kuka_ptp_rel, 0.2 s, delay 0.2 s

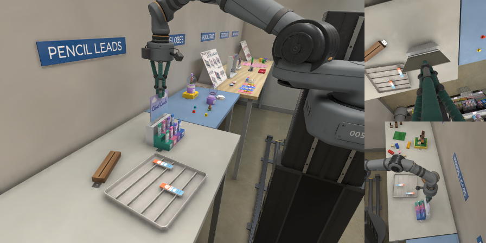R joints 77 34 56 59 -22 76 -72, -73 -608 1025, -1 0 -100, -86 -50 1, 6. Torso joints 880. Base. Camera 639 -190 1293, -83 -36 -43, -43 90 5

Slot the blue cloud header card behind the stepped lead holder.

PTP_REL {A1 0.37, A2 -0.19, A3 0.84, A4 -0.23, A5 0.62, A6 -0.40, A7 -0.75}
GRIP(0.0)
